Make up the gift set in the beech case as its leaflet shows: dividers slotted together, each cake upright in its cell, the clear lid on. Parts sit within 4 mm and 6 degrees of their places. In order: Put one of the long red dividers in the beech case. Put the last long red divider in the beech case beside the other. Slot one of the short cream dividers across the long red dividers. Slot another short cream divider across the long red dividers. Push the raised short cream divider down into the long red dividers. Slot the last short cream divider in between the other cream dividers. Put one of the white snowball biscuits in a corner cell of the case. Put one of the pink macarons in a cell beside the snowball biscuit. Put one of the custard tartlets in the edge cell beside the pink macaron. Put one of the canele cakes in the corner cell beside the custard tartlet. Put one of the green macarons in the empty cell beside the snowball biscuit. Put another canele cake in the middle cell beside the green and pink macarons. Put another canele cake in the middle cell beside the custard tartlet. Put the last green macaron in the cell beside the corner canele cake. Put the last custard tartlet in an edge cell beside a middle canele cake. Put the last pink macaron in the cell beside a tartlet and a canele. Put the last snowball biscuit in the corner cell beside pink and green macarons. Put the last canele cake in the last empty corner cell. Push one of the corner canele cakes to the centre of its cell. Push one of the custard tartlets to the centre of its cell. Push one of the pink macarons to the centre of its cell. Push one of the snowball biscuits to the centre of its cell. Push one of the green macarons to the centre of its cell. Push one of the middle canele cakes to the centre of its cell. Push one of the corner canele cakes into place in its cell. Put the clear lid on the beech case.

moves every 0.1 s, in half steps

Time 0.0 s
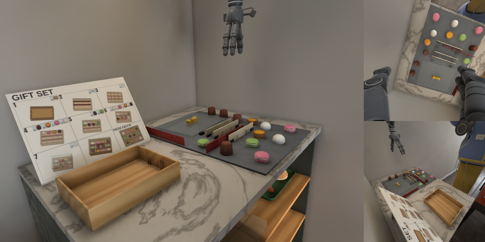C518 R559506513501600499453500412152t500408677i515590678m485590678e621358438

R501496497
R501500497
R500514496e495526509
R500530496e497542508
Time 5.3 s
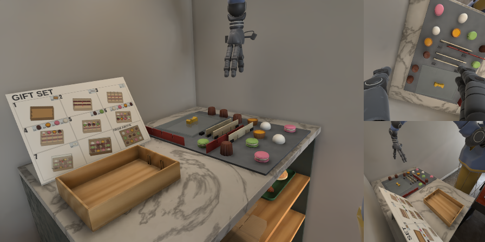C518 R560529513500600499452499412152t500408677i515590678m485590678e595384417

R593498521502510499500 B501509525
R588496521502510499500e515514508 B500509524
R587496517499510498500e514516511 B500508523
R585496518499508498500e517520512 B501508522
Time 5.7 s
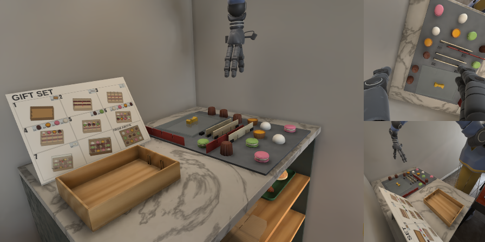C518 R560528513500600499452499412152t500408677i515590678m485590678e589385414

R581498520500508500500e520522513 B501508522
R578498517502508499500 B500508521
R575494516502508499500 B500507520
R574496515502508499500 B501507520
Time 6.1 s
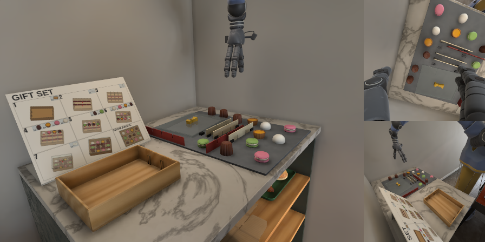C518 R560528513500600499452499412152t500408677i515590678m485590678e585386411

R571498516502508499500 B501507519
R563498515500508500500 B500506517
R558496514499506498500 B500506516
R556496515499506498500 B501506516
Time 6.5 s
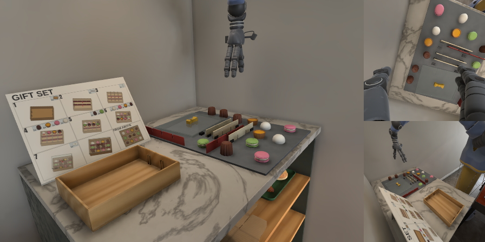C518 R560529513500600499452499412152t500408677i515590678m485590678e581388409

R552498510502506499500 B501505514
R546496508502506499500 B500504513
R545496509 B500504512
R538498510500504500500 B500504511
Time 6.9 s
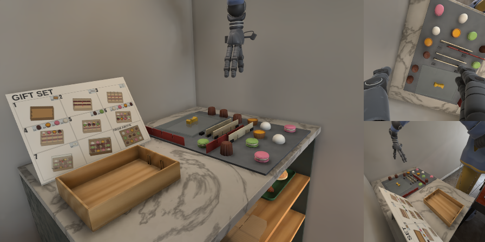C518 R560529513500600499453499412152t500408677i515590678m485590678e578390407

R535498507 B500504509
R529496504502504499500 B500503508
R526494503 B501503507
R519496502500502500500 B501502506
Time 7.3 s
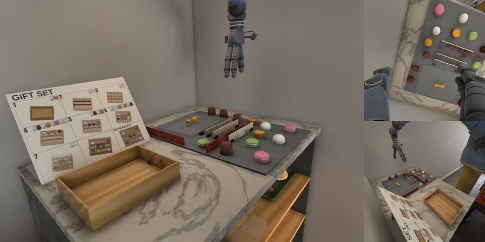C518 R560528513500600500452500412152t500408677i515590678m485590678e576391405

R512498501 B500501504
R507498501 B500501503
R506498499
hold
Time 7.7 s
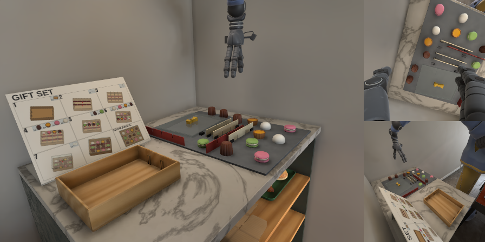C518 R560529513500600499453499412152t500408677i515590678m485590678e576392405

hold
hold
R496498496t500501500i500499500m500499500
R484504490t500509500i500491500m500491500
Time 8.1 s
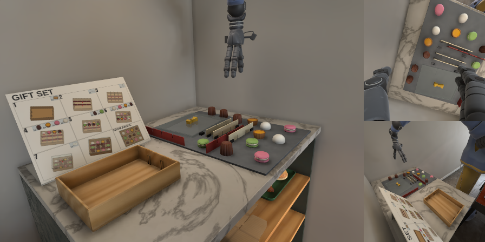C518 R559529513500600499453500412152t500409677i515589678m485589678e576391405

R468512480500502500500t500512500i500488500m500488500
R441524467500504500500t500511500i500489500m500489500
R413534456500506500500t500509499i500490499m500490499
R397544446500508500500t500507500i500489500m500489500
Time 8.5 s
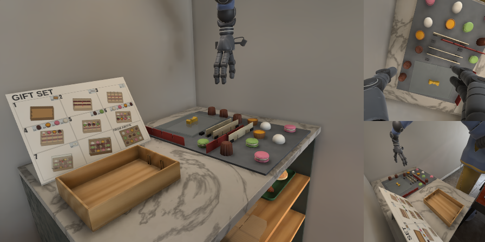C518 R545535506500600499450499414128t500423677i515574678m485574678e574391405

R393548441500510500500t500506500i500489500m500489500
R393548441500512500500t500506500i500489500m500489500
R393548441500512500500t500507500i500489500m500489500
R392548444501512502500t500507500i500489500m500489500
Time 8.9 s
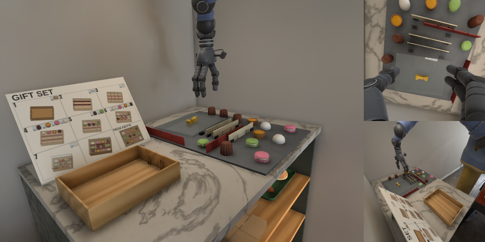C518 R523546494501600500442500418107t500431677i515561678m485561678e570395409

R391548442501512502500t500508500i500489500m500489500
R393548441498512501500t500508500i500489500m500489500
R396546442498512501500t500509500i500488500m500488500
R394546443501510502500t500509500i500488500m500488500
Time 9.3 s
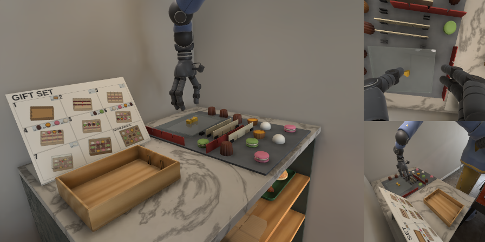C518 R499557482500600500435500424084t500441677i515548678m485548678e563402414

R394548443501510502500t500509500i500488500m500488500
R399546445500510500500t500509500i500488500m500488500
R406542450500508500500t500510500i500488500m500488500
R429530461t500511500i500487500m500487500
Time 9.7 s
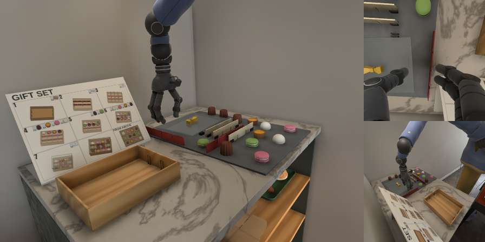C518 R478567472501600500431501428059t500452677i515534678m485534678e554411420

R455518473501502502500t500512500i500487500m500487500
R482504487t500512500i500487500m500487500
Rt500513500i500494500m500494500
Rt500513500i500494500m500494500
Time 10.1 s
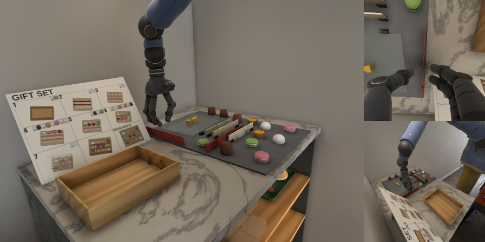C518 R474569470500600501430501428032t500467677i515521678m485521678e551414421

Rt500513500
Rt500503499i500498499m500498499
Rt500506498i500493498m500493498
Rt500504500i500499500m500499500
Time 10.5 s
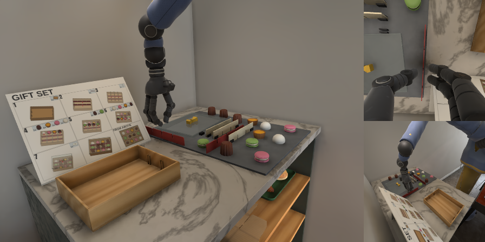C518 R474569470500600500430500428018t500476676i515516677m485516677e551414421

R503494496t500505499i500497499m500497499
Rt500510497i500494498m500494498
Rt500502500i500502500m500502500
Rt500502500i500500501m500500501
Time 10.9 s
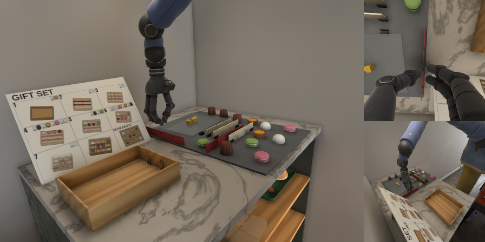C518 R475568470500600500430500428009t500483675i515514677m485514677e551414421

Rt500497502i500505502m500505502
R504506498i500503501m500503501
R504520496498498501500
R506534495
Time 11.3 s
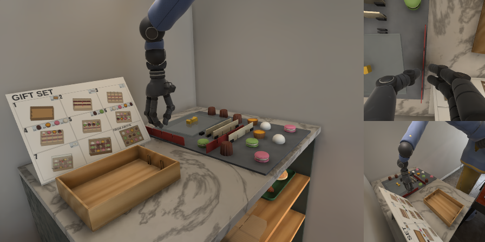C518 R475572469500600500431500428014t500481676i515518678m485518678e551415421

R505544497
R504546498
R504538498
R503524496
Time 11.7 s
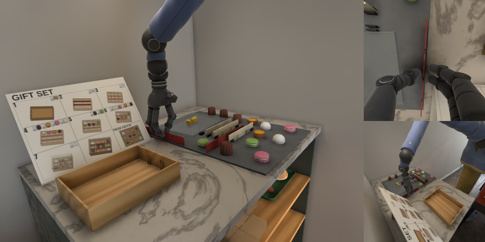C518 R476581469500600499431500428015t500481676i515518678m485518678e549420424

R501508497
hold
hold
hold
Rt500504500i500495500m500495500
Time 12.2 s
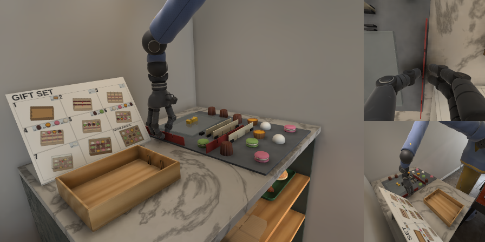C518 R475582469500600500431500428015t500481676i515518678m485518678e548421424

hold
Rt500504500i500495500m500495500
Rt500504500i500495500m500495500
Rt500504500i500495500m500495500
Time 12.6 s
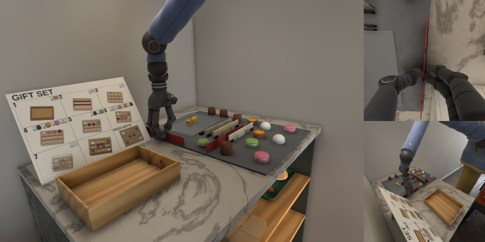C518 R475582469500600500431500428005t500485676i515513678m485513678e548421424

Rt500504500i500495500m500495500
Rt500504501i500495500m500495500
Rt500504498i500496498m500496498
Rt500513493i500490495m500490495
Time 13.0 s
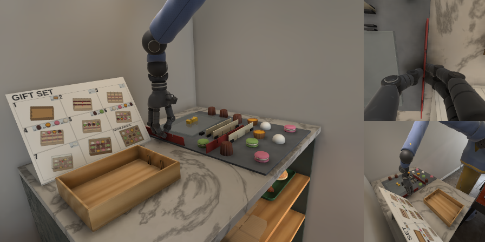C518 R475582469500600500431500428000t500487677i515509679m485510679e548421424

Rt500522488i500483491m500483491
R501490497t500523487i500482491m500482491
R501478497t500523488i500482491m500482491
R502462499
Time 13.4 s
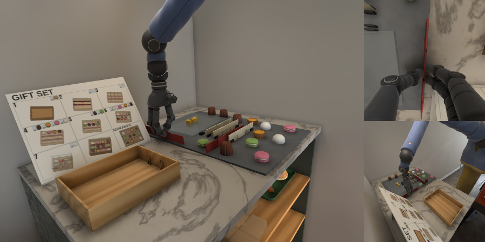C518 R475580469500600500431500428000t500489676i515508678m485508678e549420424

R503446496
R503444496
R504452498
R501470497
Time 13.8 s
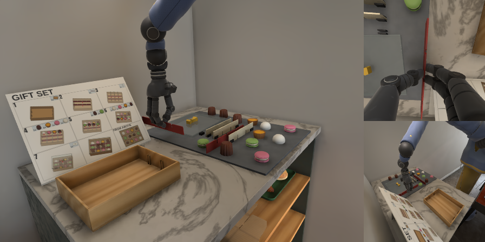C518 R476570469500600500431500428000t500489676i515508678m485508678e552414421

hold
hold
R502498499
hold
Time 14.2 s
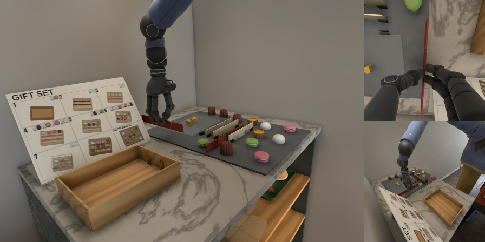C518 R475569469500600500431500428000t500489676i515508678m485508678e552413421

R501486497
R501470497
R502444499
R502416499
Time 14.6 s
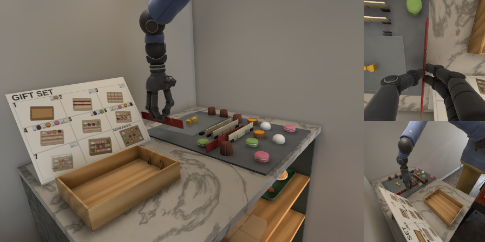C518 R475563469500600500431500428000t500489676i515508678m485508678e553410419

R503398496
R504392496
R508398494500496500500
R513408489497490499500
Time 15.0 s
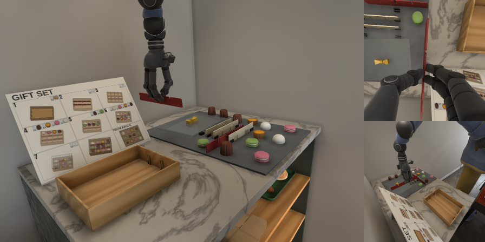C518 R476541469500600500432500427000t500489676i515508678m485508678e558398412

R517434476497484499500
R520466459498480501500
R509488433498470501500
R488496408498456501500
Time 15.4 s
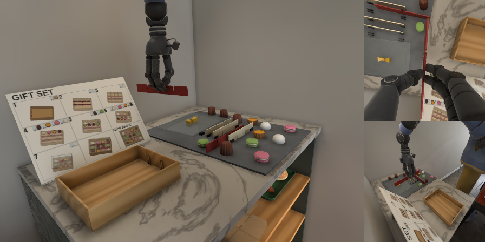C518 R479533460499600499444499417000t500489676i515508678m485508678e563390406

R468498391498444501500
R458498389496438500500
R452500390496434500500
R449506393496430500500
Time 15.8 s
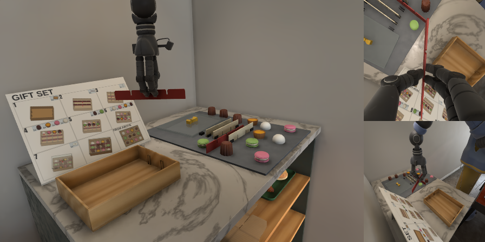C518 R471533437500600497485497401000t500489676i515508678m485508678e559385402

R451522397496430500500
R456544406494430501500
R458568416494432501500
R464584428496436500500e417540526
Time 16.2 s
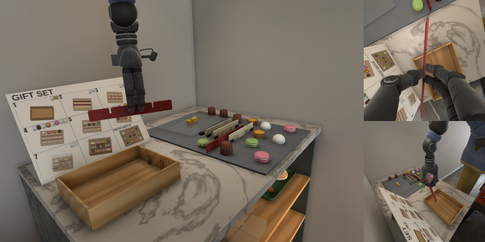C518 R461542417503600495536494407000t500489676i515508678m485508678e546386404

R470590435497442499500
R473590437497450499500
R479576448498462501500
R486554462498476501500
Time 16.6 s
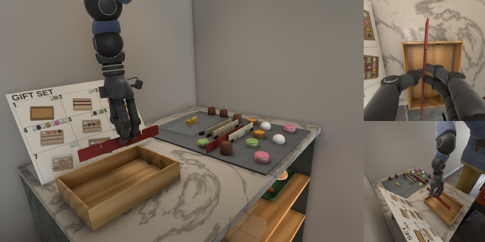C518 R454562405506600494567491427000t500489676i515508678m485508678e529396409

R494526479499488503500
R499508489
hold
hold
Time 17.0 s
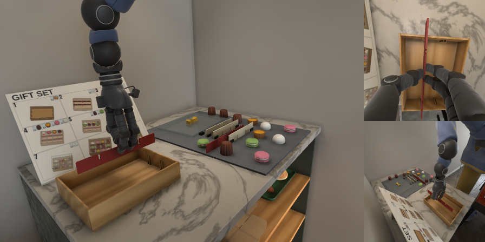C518 R453565402506600494571492430000t500489676i515508678m485508678e526399410

hold
R493504490
R483508479
R476512469499500498500
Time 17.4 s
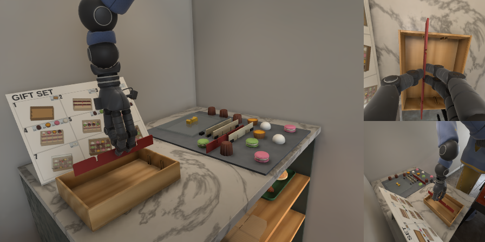C518 R451567400505600494571492430000t500489676i515508678m485508678e525401411

R475514468
R482514478
R494512487
R500512496
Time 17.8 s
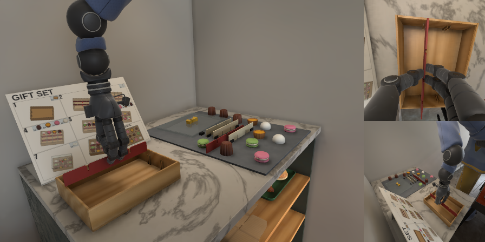C518 R447570396507600494571491430000t500489676i515508678m485508678e520406413

R504514498
R504520498
R503524496
R501524497
